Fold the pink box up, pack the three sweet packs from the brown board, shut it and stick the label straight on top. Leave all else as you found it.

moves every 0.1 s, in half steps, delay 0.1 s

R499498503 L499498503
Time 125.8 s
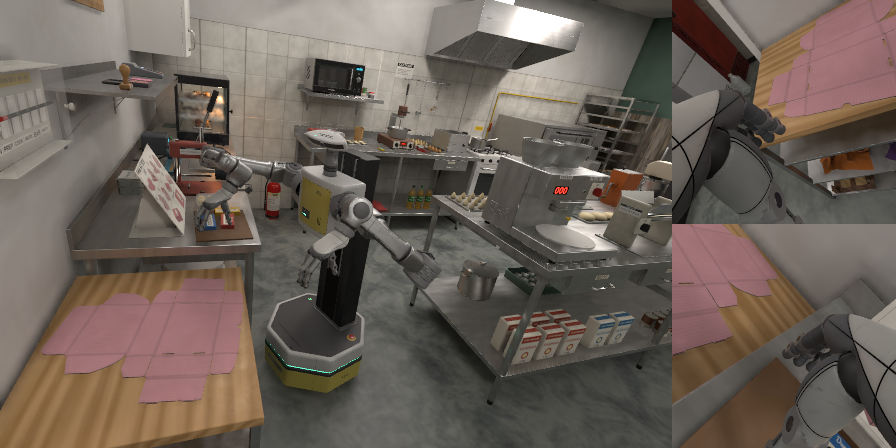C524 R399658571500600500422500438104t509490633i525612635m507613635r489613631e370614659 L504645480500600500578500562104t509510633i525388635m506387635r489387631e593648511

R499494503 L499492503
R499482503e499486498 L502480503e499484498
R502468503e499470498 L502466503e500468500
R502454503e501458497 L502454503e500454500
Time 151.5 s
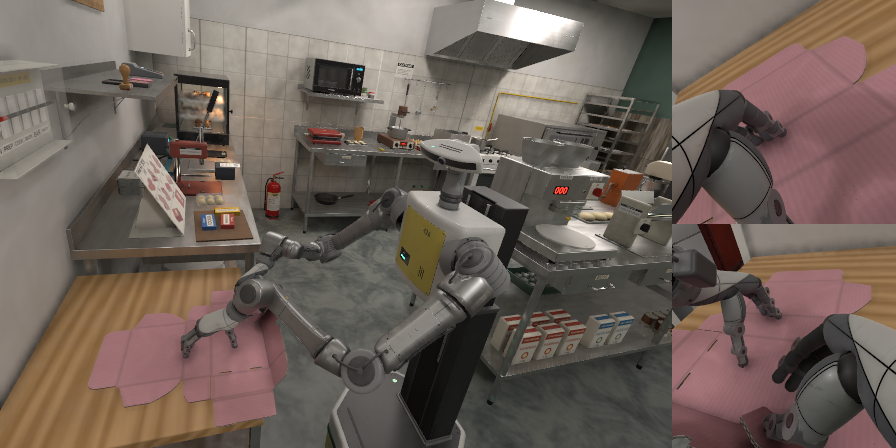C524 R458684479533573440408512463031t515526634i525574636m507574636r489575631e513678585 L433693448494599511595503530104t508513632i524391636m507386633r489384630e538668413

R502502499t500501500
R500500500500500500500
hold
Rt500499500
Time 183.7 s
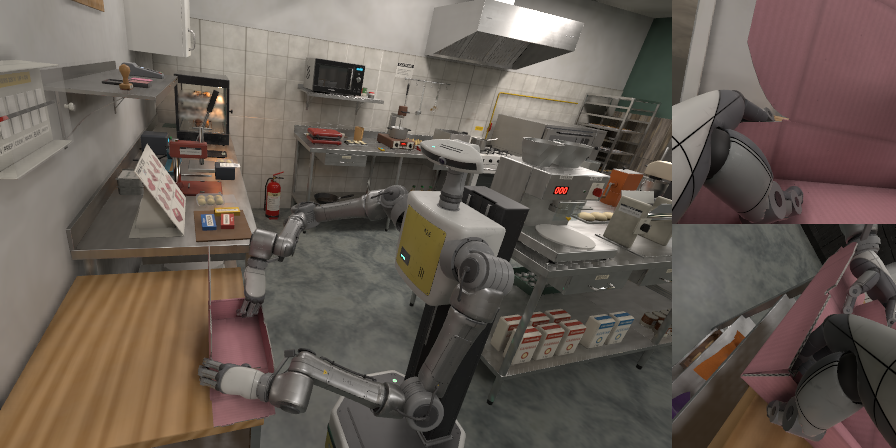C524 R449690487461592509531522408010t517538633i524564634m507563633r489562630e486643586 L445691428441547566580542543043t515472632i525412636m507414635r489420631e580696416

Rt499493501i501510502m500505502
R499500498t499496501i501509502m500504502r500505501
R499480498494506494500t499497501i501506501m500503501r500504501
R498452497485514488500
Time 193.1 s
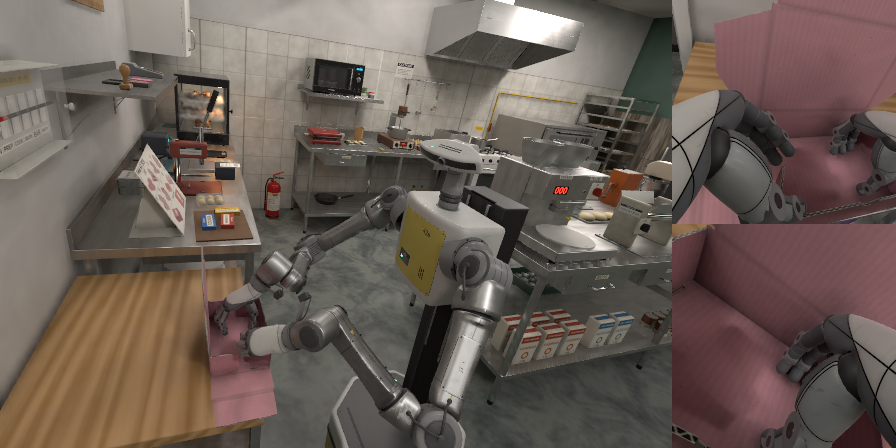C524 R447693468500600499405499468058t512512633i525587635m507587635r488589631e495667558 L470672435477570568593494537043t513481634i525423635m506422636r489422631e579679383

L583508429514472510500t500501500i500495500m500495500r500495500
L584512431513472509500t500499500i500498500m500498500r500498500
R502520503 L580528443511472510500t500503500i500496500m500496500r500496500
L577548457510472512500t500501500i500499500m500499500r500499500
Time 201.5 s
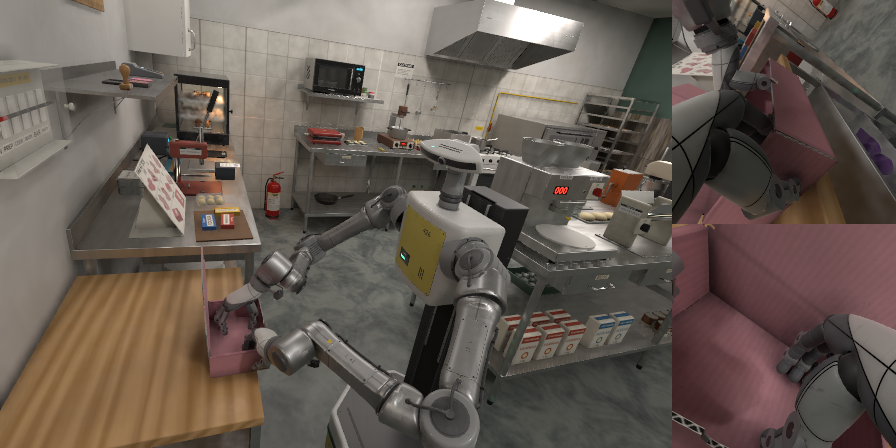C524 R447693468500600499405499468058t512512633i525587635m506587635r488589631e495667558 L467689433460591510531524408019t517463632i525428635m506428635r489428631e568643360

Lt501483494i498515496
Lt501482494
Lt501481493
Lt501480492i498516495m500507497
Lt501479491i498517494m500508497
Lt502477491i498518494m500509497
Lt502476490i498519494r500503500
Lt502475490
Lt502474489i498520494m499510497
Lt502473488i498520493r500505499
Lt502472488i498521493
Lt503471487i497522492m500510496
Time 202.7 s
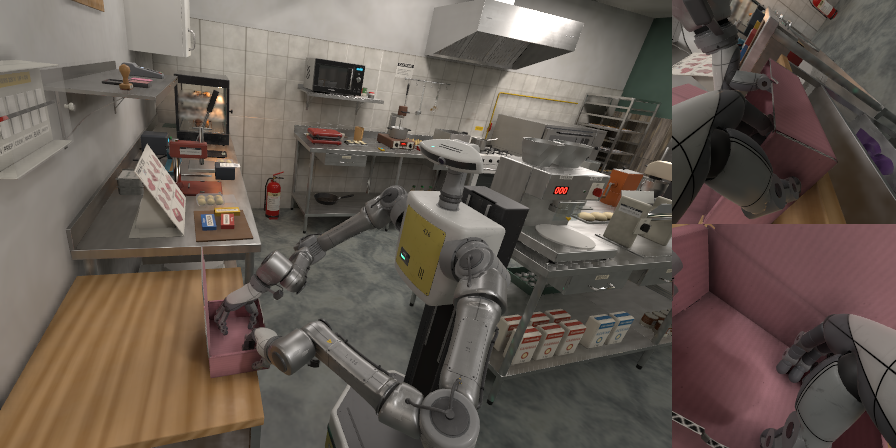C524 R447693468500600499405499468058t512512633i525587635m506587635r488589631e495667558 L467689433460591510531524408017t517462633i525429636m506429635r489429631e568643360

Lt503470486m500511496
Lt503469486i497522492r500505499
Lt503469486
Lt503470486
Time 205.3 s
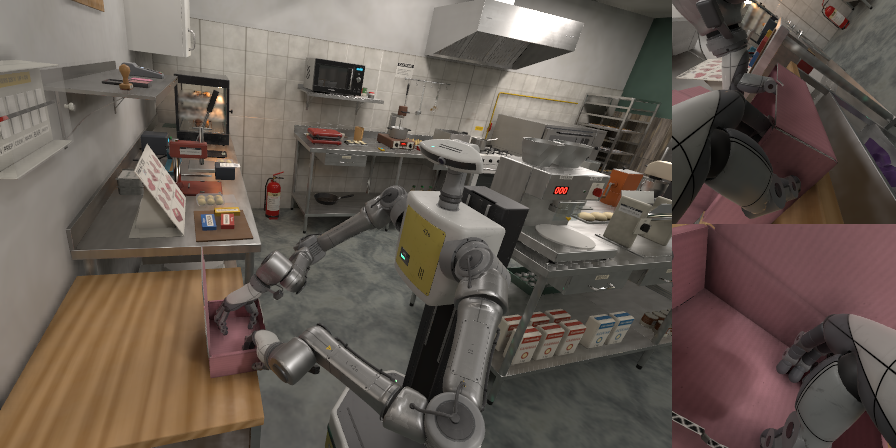C524 R447693468500600499405499468058t512512633i525587635m506587635r488589631e495667558 L467689432457588519531534411013t517461632i524433635m506431635r489430631e571644360

L500496500515500505500t501472487m500507497
L501496502509498504500t502470486i499516494m500508497
Lt501472487i499512496m500507498r500505499
L499494506503500501500t501472487
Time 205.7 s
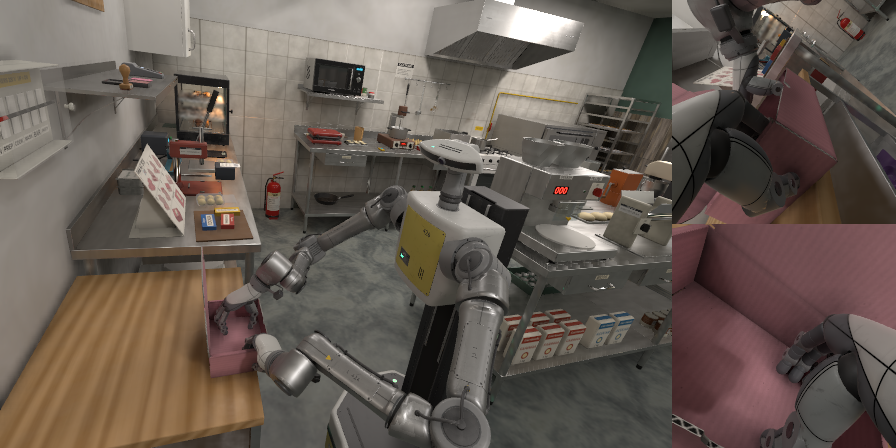C524 R447693468500600499405499468058t512512633i525587635m506586635r488589631e495667558 L467689432455585525530541414005t517458632i525438634m507435634r489431631e574646360

Lt501472487m499508497r500506498
Lt501471486r500507498
Lt501471486
Lt501471486
Lt501471486
L499496506500500500500t501471486
L498496508488500496500t500471486
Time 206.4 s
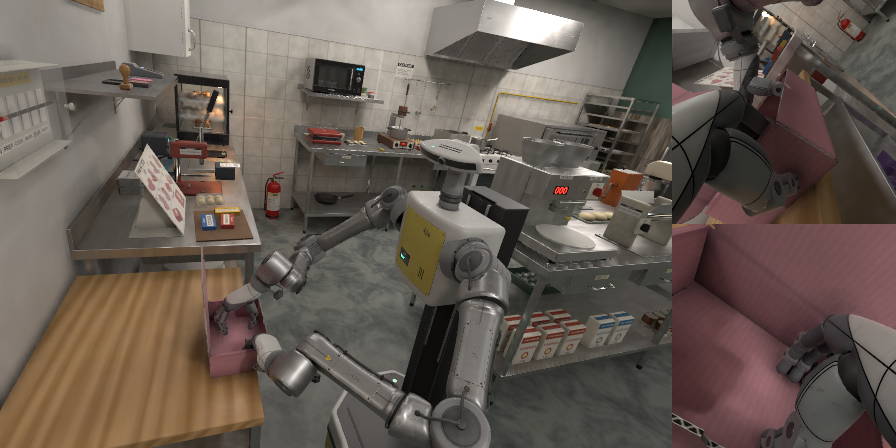C524 R447693468500600500405499468058t512512633i525587635m506586635r488589631e495667558 L467689432455585526529542414005t517458632i524438634m506435634r489432631e574646360

L496498509475500490500t500471486
L497500511468500490500t500471486i499511495
L497502511466498488500t500471486
L497504511466498488500t500472486
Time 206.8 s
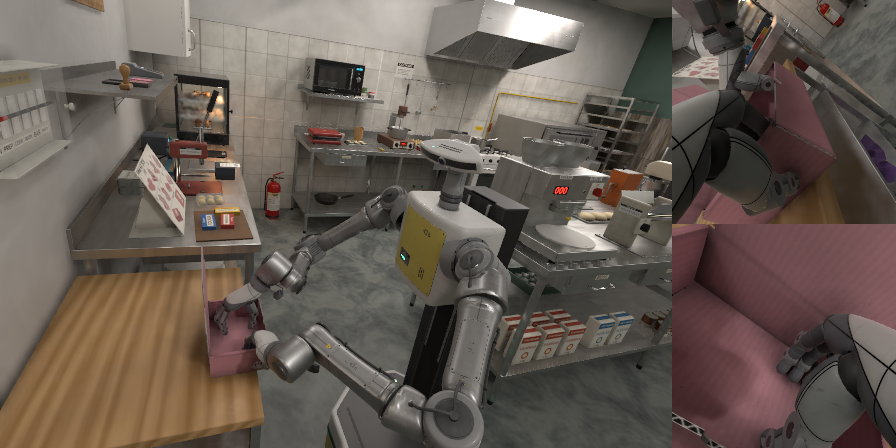C524 R447693468500600500405499468058t512512633i525587635m506587635r488589631e495667558 L467689432460591512531526408004t517458632i524439634m506436634r489434631e569642360

L497504511466500488500t500472486i499511496e453480515
L496506509464500487500t500471486e450478518
L498510508466500488500t500471486m500505498e450482522
L498512508473500491500t499471486
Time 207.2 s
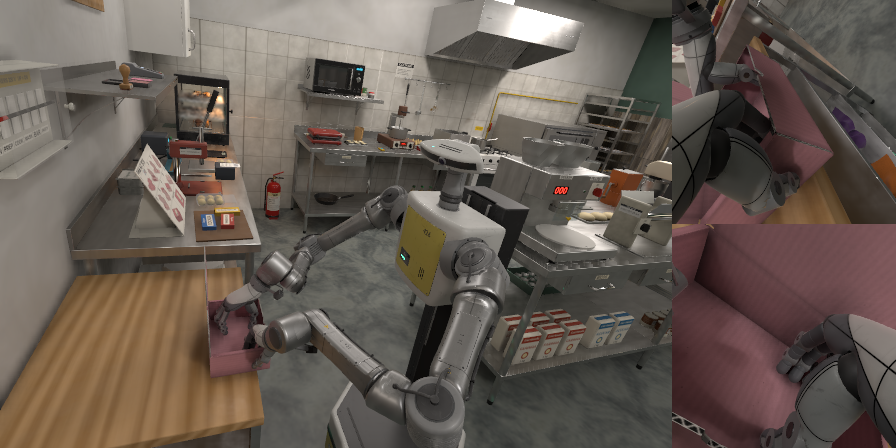C524 R447693468500600500405499468058t512512633i525587635m506587635r488589631e495667558 L467689432467594489532500405004t517458632i525438634m506438633r489437630e560637362

L499516506481498493500t499471485
L500522504488498496500t499471485r500500501
L499526503t499471485
L499526503498500497500t503472486i497515494r500502500
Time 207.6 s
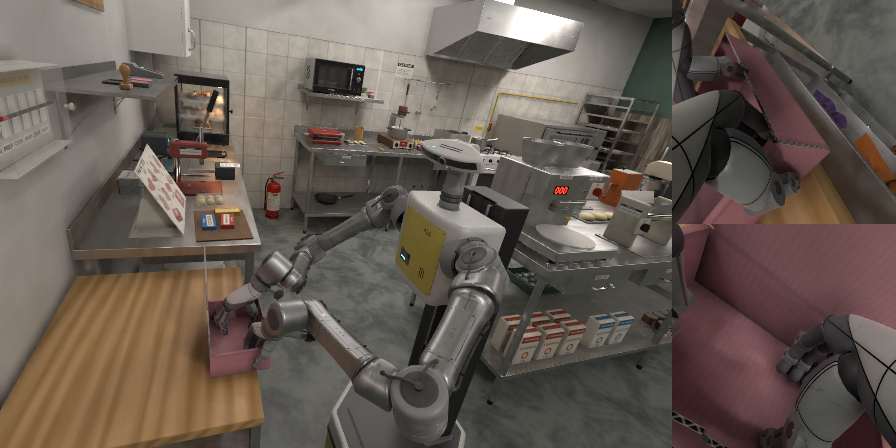C524 R447693468500600499405499468058t512513633i525588635m506587635r488589631e495667558 L467690432471593476533486407004t517458632i525438634m506438632r489438630e554635365

L501522502t503471487r500503499
L501510502t503471486i498515494
L500502500t503471486r500503499
L498500501t503471486
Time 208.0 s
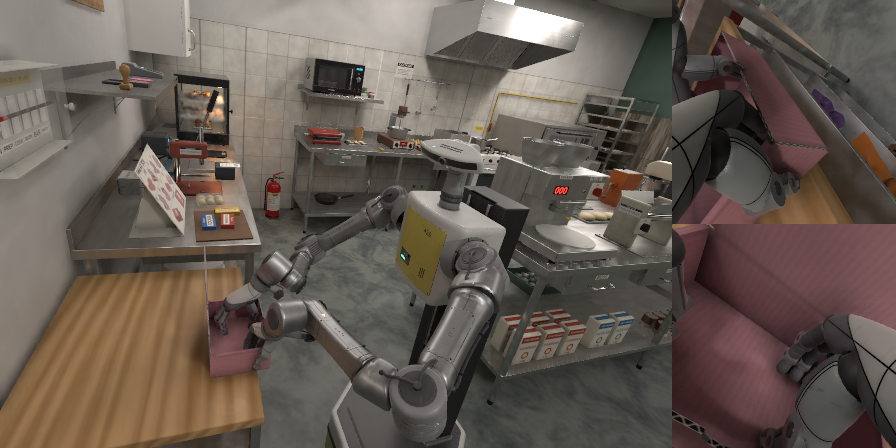C524 R447693468500600499405499468058t512513633i525587635m506587635r488589631e495667558 L467690433472593475532485407004t517459632i523439633m506438633r489439630e554635366

Lt503471486
Lt503471486
Lt503471486
R502512503 Lt503471486
R500476504t500501501 Lt503471486
R499432506t500500501i500502501m500503501r500501500e475470494 L501502502t503471486
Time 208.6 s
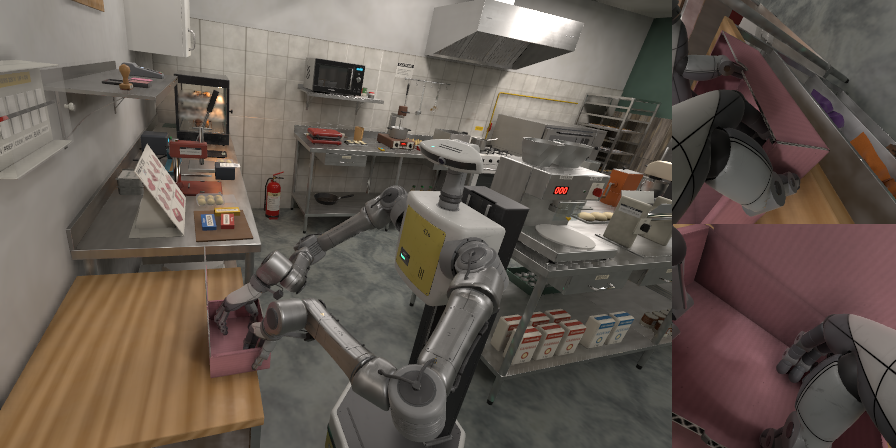C524 R447693468500600500405500468058t512513633i525587635m506587635r488589631e495667558 L467690432473593475532485407004t517459632i524438634m506438633r489439630e553635365

R500398514t499496500i500505500m500505500r500504500e466456498 Lt503471486i498516493m500505498
R503390527t500499500i500501500m500502500r500501500e468454506 L500502500t503471486
R501398542t499496500i500503500m500503500r500503500 L485502495t503471486
R498406553t500498500i500501500m500501500r500501500 L466502488498502501500t503472486
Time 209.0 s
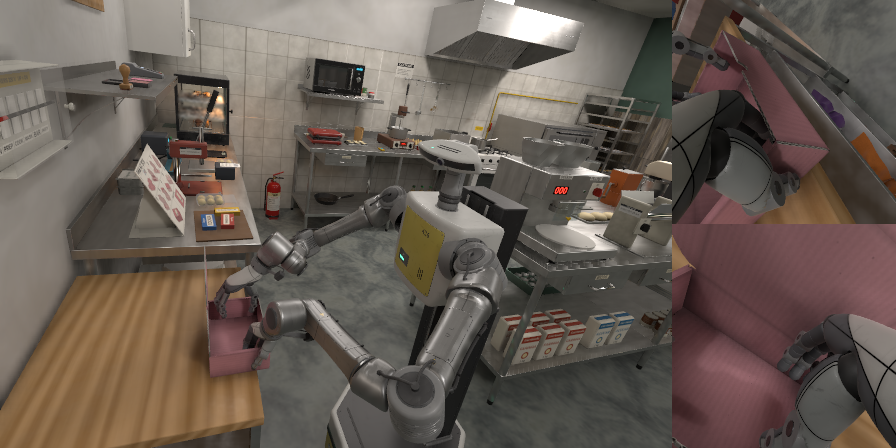C524 R447675471500600499405500468064t512511634i525591635m506591635r488592631e490660559 L467690432473593475532485407004t517458632i524438634m506438633r489439630e553635365

R493418568502498499500t499495500i500505500m500504500r500505500 L457502484t503471486
R487428581t500499500i500502500m500502500r500502500 L454502484500502500500t503471486
R479444591t499496500i500504500m500504500r500504500 L457502484t503471486
R471460594502498499500i500503500m500503500r500503500 L460502485t503474488i498514494m500504498
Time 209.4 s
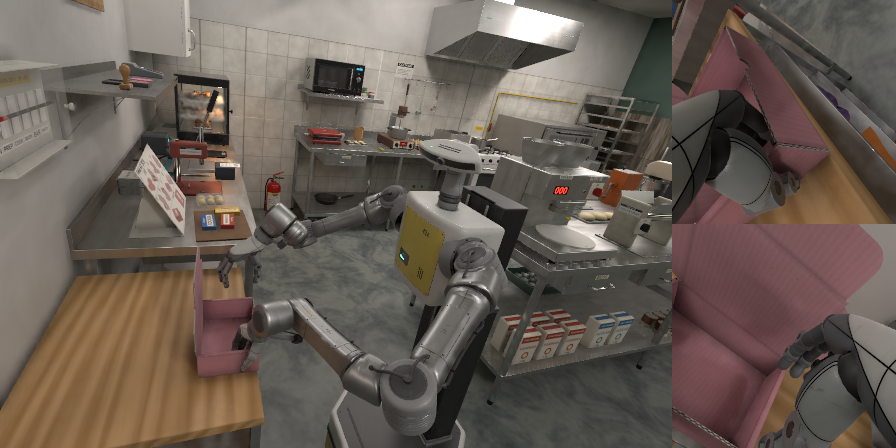C524 R445658484500600500405500468071t511507634i525595635m507594635r488595631e486653567 L458690430472593476530485406004t517458632i524439634m506438633r489439630e549633368

R461474593 L476500492498500501500t502478491i498512496m500503499r500502499
R456486591500498500500i500501500e511480571 L491500496t502484494i499508497m500502499r500501500
R451492592e517484572 L500500500t501494498i500503499m500501500
R451494595e519484568 L501498502t500500499i500500499m500501500r500501500
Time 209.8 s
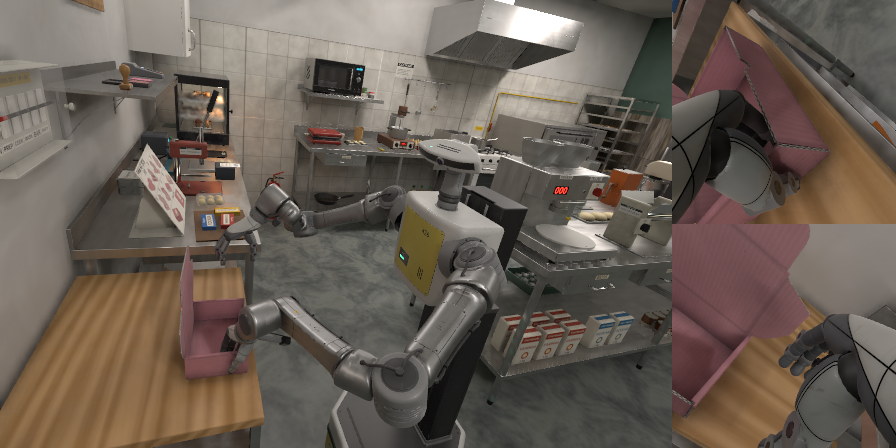C524 R437652504500600500406500466076t511505634i525597635m507597635r488598631e488649582 L453690428472593476530485406005t517459632i524438634m507438633r489438631e546632370

R448496594i500499500 Lm500499500r500500499
R448498594m500499500r500499500 L501494502501498497500r500499500
R449496596t500502500 L501476502507490493500t500499500i500499501
R451496595501498502500t500507500i500496500m500497500 L500456500516480488500t500502500i500496501m500497500r500496500
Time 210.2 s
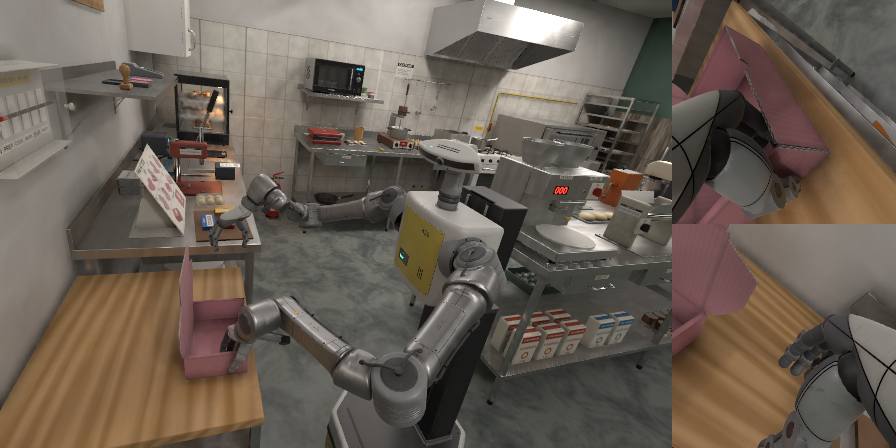C524 R424651526501600500406501466076t511504634i525597635m507597635r488598631e493645599 L452689428474594476531485406008t517461632i524437633m507437633r489437630e546632370

R450496593t500499500i500499500m500499500 L497446499521474484500t499508501i500491501m500493501r500491500
R450496593t500503500i500497500m500498500r500499500 L496444498523472483500t499507501i500495501m500496501r500493500
R450496593t500498500i500501500m500501500 L498446497522472482500t499507501i500494501m500494501r500493500
R448496594 L498448497522474482500m500496501r500497500
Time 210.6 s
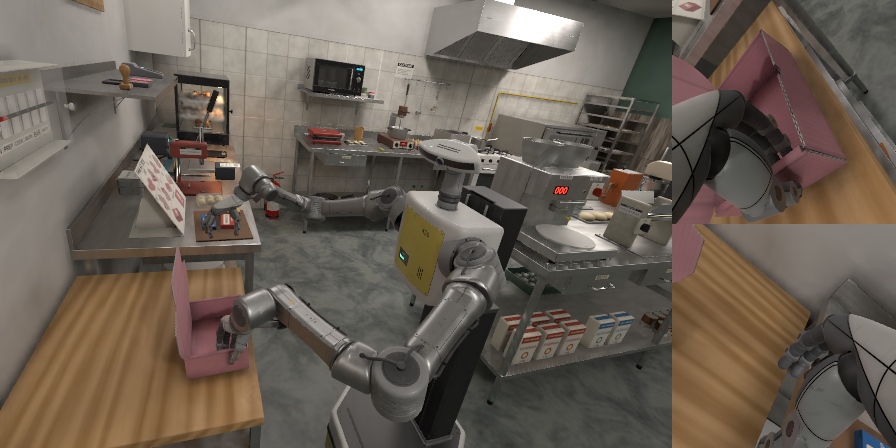C524 R414651544500600500406500465072t511507634i525595635m507595635r488597631e496641606 L452680428486598486545493411020t516467633i524430635m507431634r489430631e545628369

R448496594 L500452496521472484500t499503501i500497500m500496501r500498500
R450496593m500499500 L502460492519470488500
R451494592501498502500m500499500 L504470488515468493500
R449494591 L507480484511464498500
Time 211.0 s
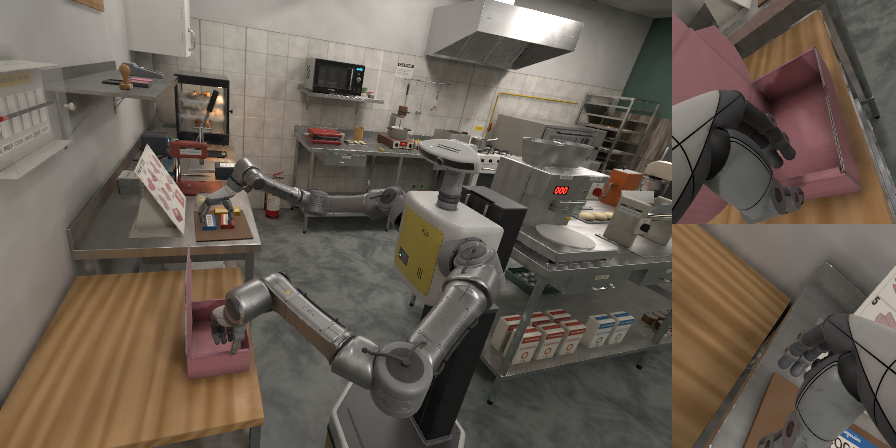C524 R402650565501600500406500465073t511506634i525595635m507596635r488596631e497636610 L452670428499600499563500422029t515472634i524427635m507427635r489427631e545625368

R449494591 L508486486510462501500r499499501e524502482
R449494591i500499500r500499500 L507488484510462501500t500501500i500499500m500499500
R450496593501500502500t500502500m500499500 L508488483510462501500
R454496585t500507500i500496500m500498500 L508490483507462500500
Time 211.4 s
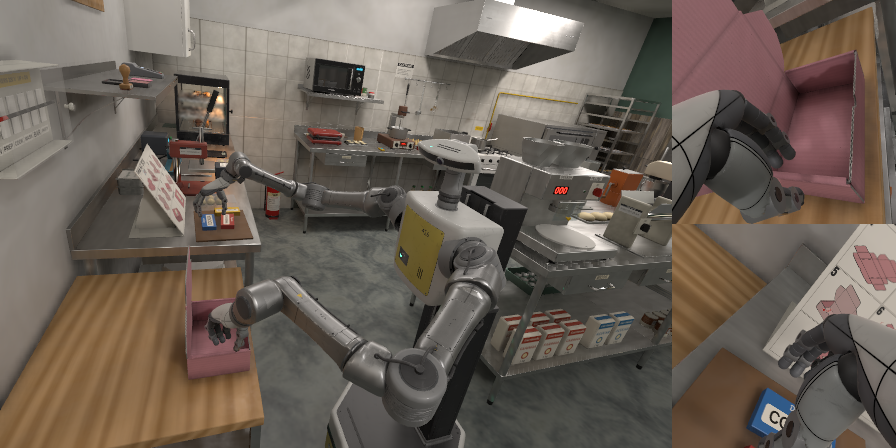C524 R391650585501600499407501464072t511506634i525595635m507595635r488596631e495629610 L453666425499600507582505442029t515472634i524427635m507426635r488426632e551625364

R474496552t500499500i501500500m500500499 L507488484507464500500
Rt500499500i500501500m500501500 L507488484510464501500
R502496499m500501500 L505488482510462501500
L505490482509462499500t500501500r500499500
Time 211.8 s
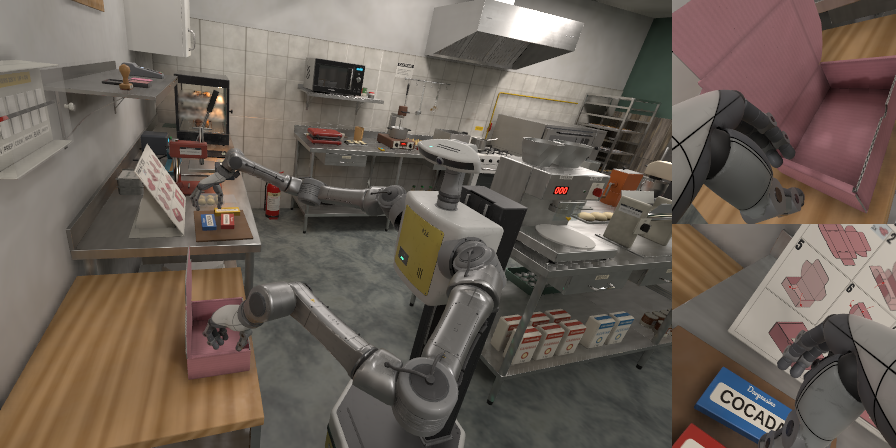C524 R384650597501600499407500464070t512508634i525594635m506594635r488596631e491624607 L454664422496599513594508468031t515473634i524426635m507426635r488425632e555628362

L503488482510464501500
L499490479511466503500
L496488474518468505500
L493484469524472511500i500499500m500499500
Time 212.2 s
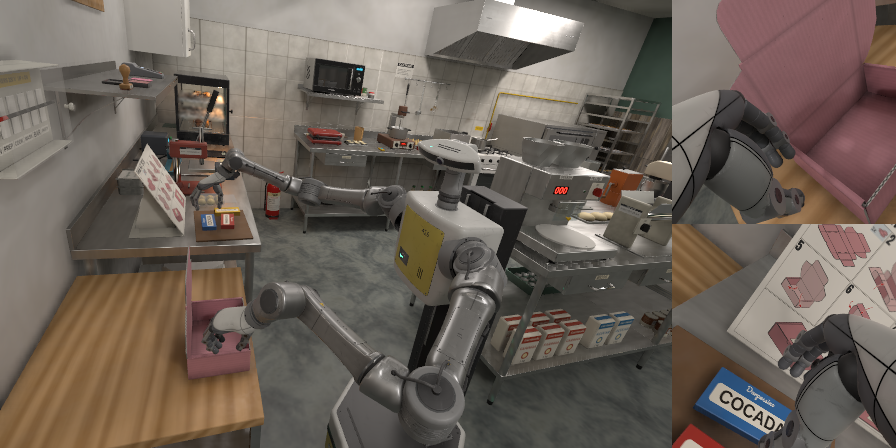C524 R384650597500600500407500464071t512508634i525594635m507595635r488596631e491624607 L454662419492598519599509495031t515473634i524426635m507426635r488425632e558631361

L490484466526476512500
L488486465526476512500
L486488466527474514500
L483488466527474514500t500501500i500499500m500499500r500499500
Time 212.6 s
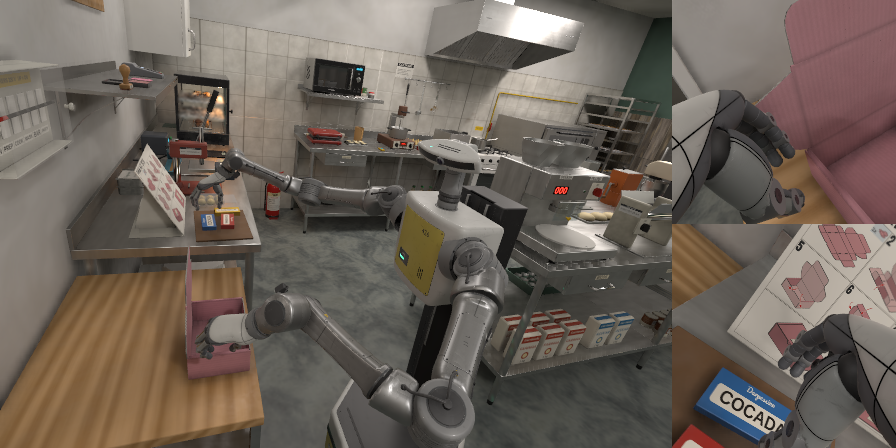C524 R384650597500600500407500464071t512508634i525594635m507595635r488596631e491624607 L450658412479592534597516517032t515473634i525425635m507425635r488425632e564637360

L483488466527476514500
L484488467526476515500
L484488467527474514500
L483488468526474512500t500501500
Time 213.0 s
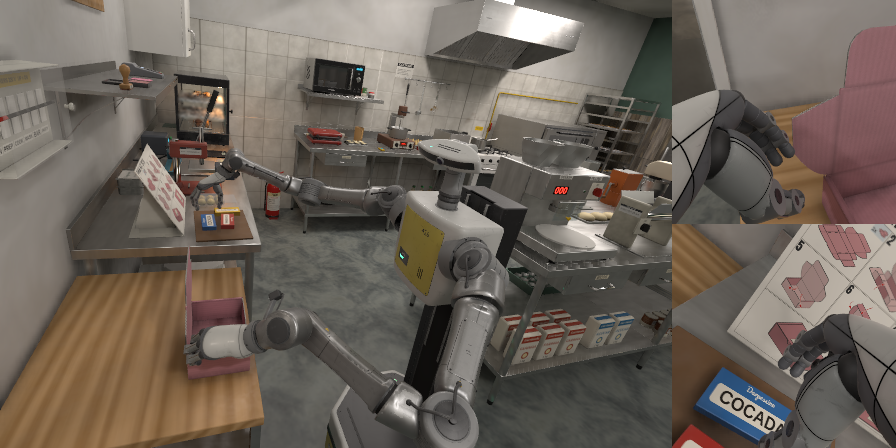C524 R384650597500600500407500464071t512508634i525594635m507595635r488596631e491624607 L446656406463581546591519538034t514474634i525424635m507424635r488424632e568646362

L483488468526474512500
L483488468526474515500
L485488469526474515500e498544530
L486490471525476513500
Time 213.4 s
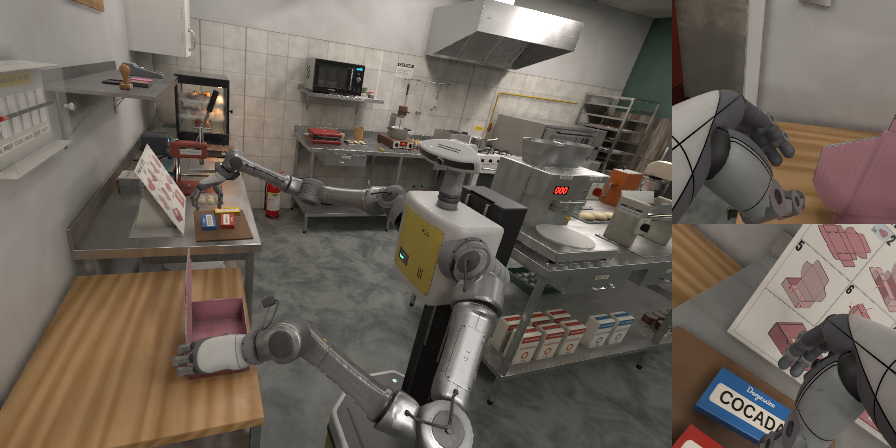C524 R384650597500600500407500464071t512508634i525594635m507595635r488596631e491624607 L441652399447567553580517558035t514475634i525424635m507424635r488424632e569655367

L491494482517484508500
hold
hold
hold
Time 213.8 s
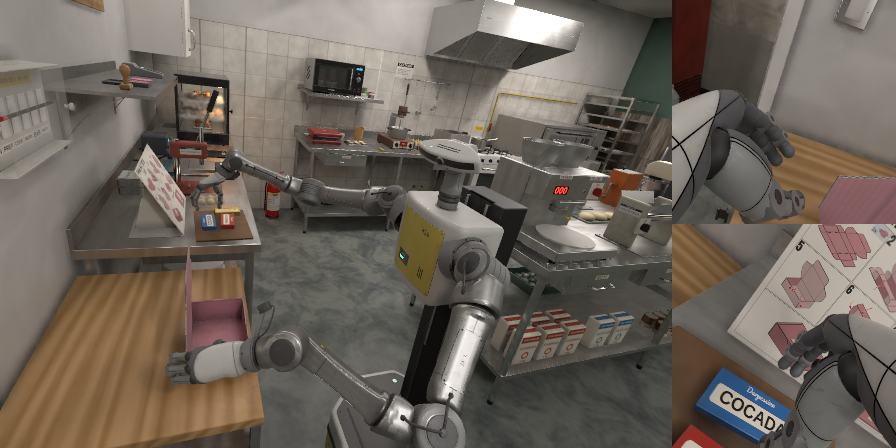C524 R384650597500600500407500464071t512508634i525594635m507595635r488596631e491624607 L438651395438557554571513569035t514475634i525424635m507424635r488424632e569661371

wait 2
R506496499 L502498499
R506494499
hold
R503496498
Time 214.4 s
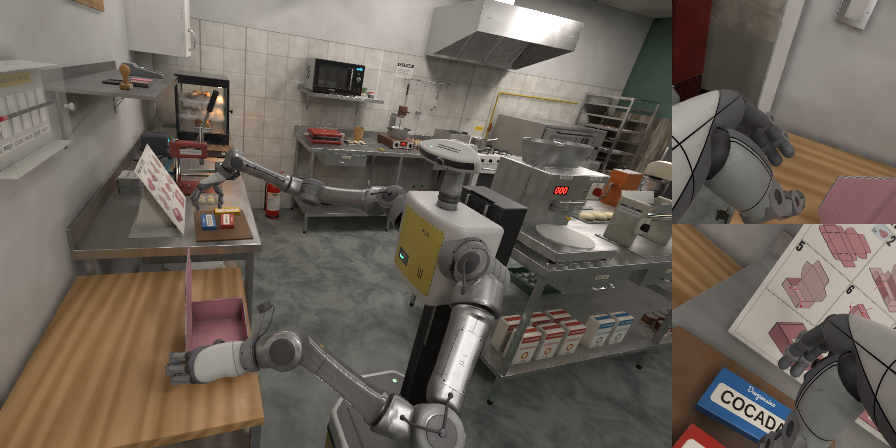C524 R385649597500600500407500464071t512508634i525594635m507595635r488596631e491624607 L438651395437557554571514569035t514475634i525424635m507424635r488424632e569661371

hold
R502502499i500499500m500499500r500499500
R499536506t500503500i500497500m500496500r500496500
R494574513t500503500i500498500m500499500
R495580510t500499500m500499500r500499500
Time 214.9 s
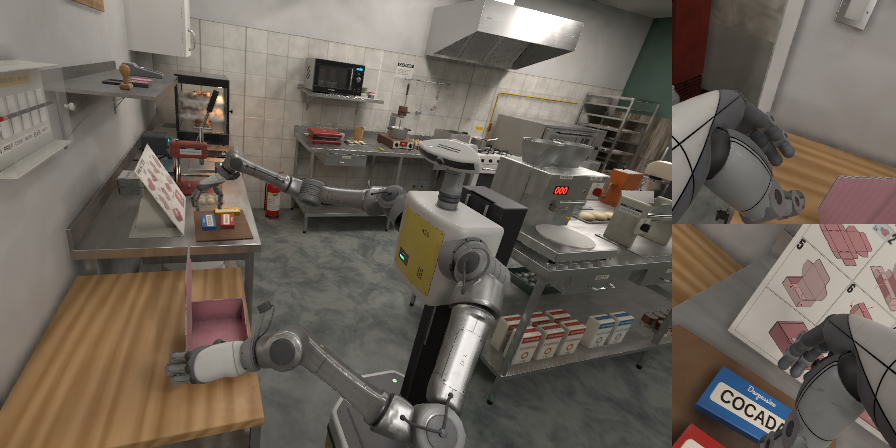C524 R384652597500600500407500464069t512508634i525593635m506594635r488594631e491625607 L438651395437557554571514569035t514475634i525424635m507424635r488424632e569661371

R499560503t500501500i500497500m500497500r500498500
R504530500t501503500i500496500m500495500r500496500
R507508500i500495500m500495500r500495500
R507496500t501503500i500495500m500495500r500495500
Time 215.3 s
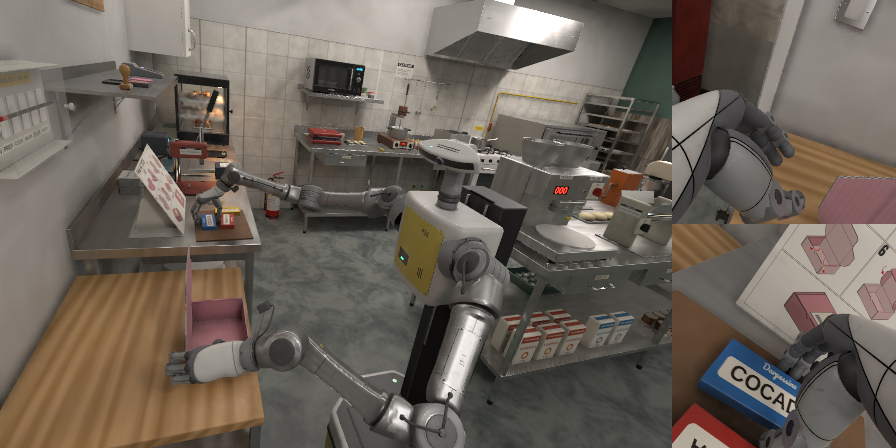C524 R383666599500600500407500464063t512511634i525590635m506590635r488591631e492631606 L438651395438557554571514569035t514475634i525424635m507424635r488424632e569661371

Rt501503500
R504496500t501504500
Ri500498500r500496500
Rt500508499i500496499m500498499r500495500
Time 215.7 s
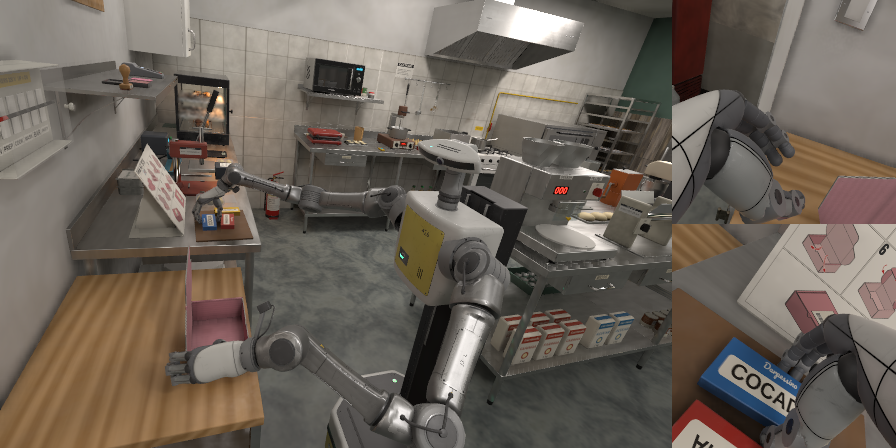C524 R384666599500600500407500464054t513515634i525586636m506585635r488586631e492631606 L438651395437557554571514569035t514475634i525424635m507424635r488424632e569661371

Rt501514498i499492499m500496499
Rt501516497i499492499
Rt501517497i499489499m500494499r500497499
R503482498t501517497m500493499
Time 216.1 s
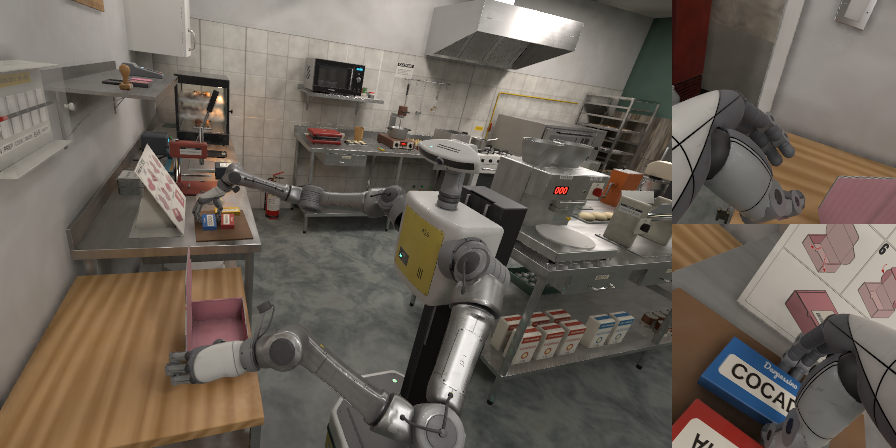C524 R384666599500600500407500464051t513517634i524584635m506584635r488584632e493631606 L438651395437557554571514569035t514475634i525424635m507424635r488424632e569661371

R503464498t501517498
R503444498t501517497
R503432498t501518497m500495499
R504450500t501518497
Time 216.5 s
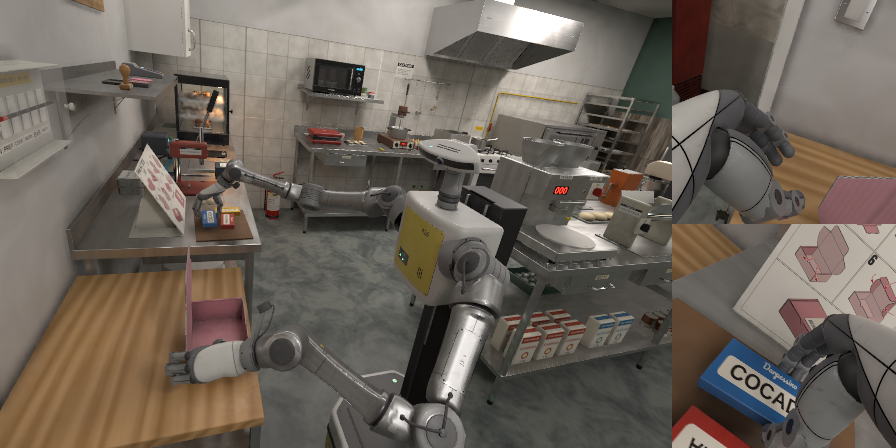C524 R384660599500600500407500464050t513517634i524583635m506583635r488583631e492628607 L438651395438557554571514569035t514475634i525424635m507424635r488424632e569661371

R503478498t501518497
R503496498t501518497
Rt501518497
R506496494t500518497
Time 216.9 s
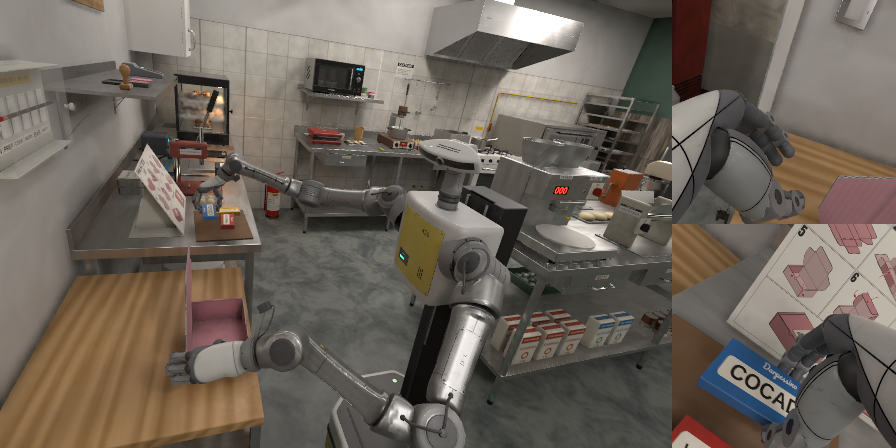C524 R384654599500600500407500464050t513517634i524583635m506583635r488583631e491626607 L438651395437557554571514569035t514475634i525424635m507424635r488424632e569661371

R520496461t500518497
R538496422t500518497
R548494399t500518497
R550494395t500518497
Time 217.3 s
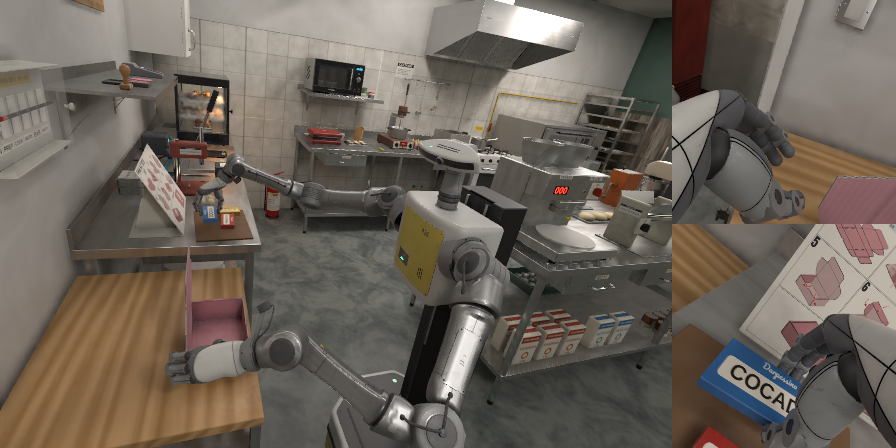C524 R387654591500600500407500464050t513517634i524583635m506583635r488583631e494629609 L438651396438557554571514569035t514475634i525424635m507424635r488424632e569661371

R548496396499502498500t500518497
R548496396t500518497e500522488
R548496396t500518497e497520483
R548494396t500518497e492522476
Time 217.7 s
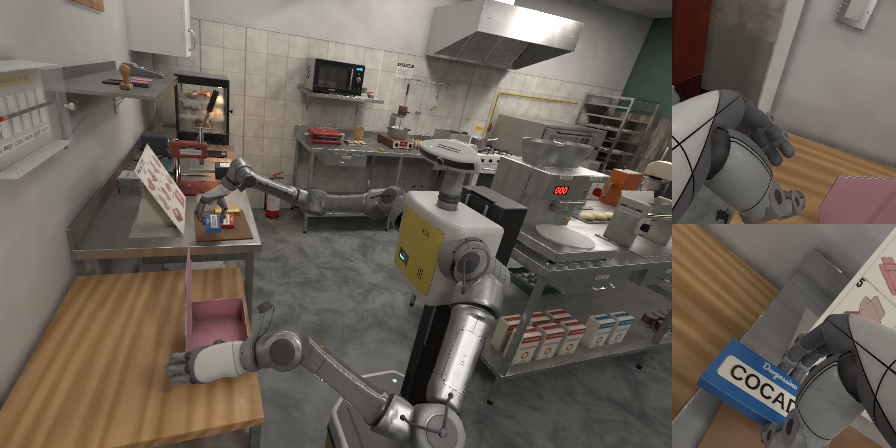C524 R397653569500600501406500465050t513517634i524583635m506583635r488583631e496636609 L438651395438557554571514569035t514475634i525424635m507424635r488424632e569661371

R548494396t500518497e488522470
R547494395t500518497e484520463
R548496396499502498500t500518497
R548496396t500518497
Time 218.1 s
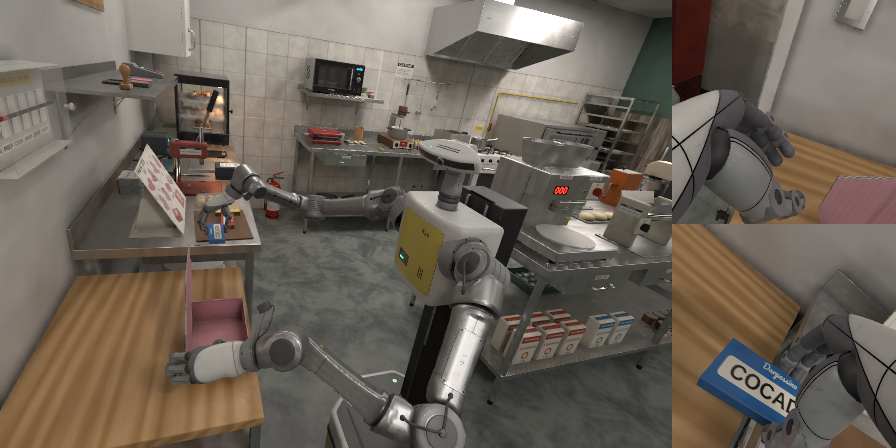C524 R407653547500600500406500465050t513517634i524583635m506583635r488583631e495641604 L438651395437557554571514569035t514475634i525424635m507424635r488424632e569661371

R548496396t500518497
R548494399500500500500t500518497
R548494399t500518497i500490498
R548496399t500518497
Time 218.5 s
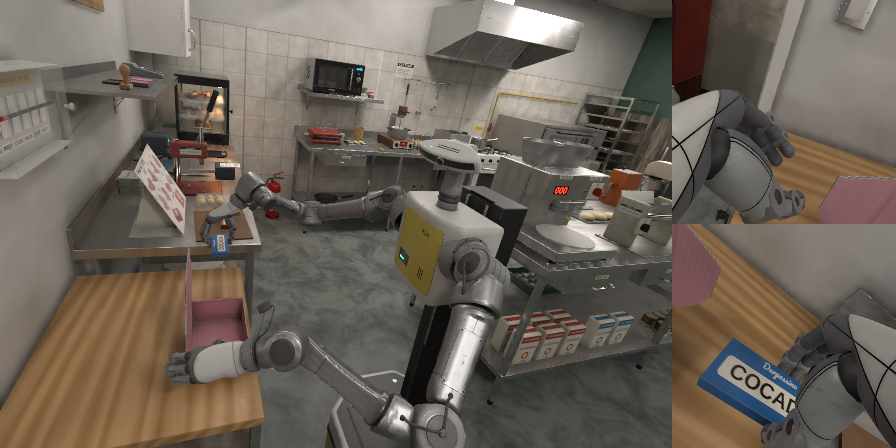C524 R417652525500600500406500466050t513517634i524583635m506583635r488583631e491645594 L438651395437557554571514569035t514475634i525424635m507424635r488424632e569661371

R548496399t500518497
R548496399t500518497
R543500400499502498500t500518497
R540506399t500518497
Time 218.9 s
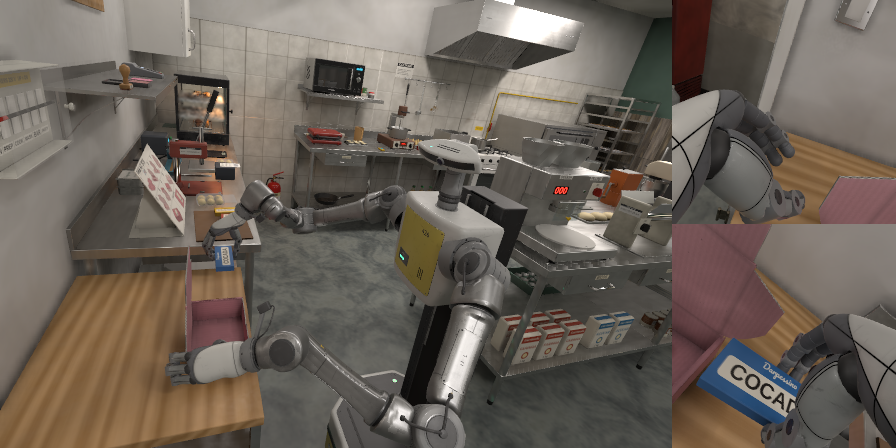C524 R427652503500600500406500467050t513517634i525583635m507583635r488583631e486647580 L438651395437557554571514569035t514475634i525424635m507424635r488424632e569661371

R538514398t500518497
R533520399500500500500t500518497
R527526400t500518497
R524534402498502501500t500518497e502508423
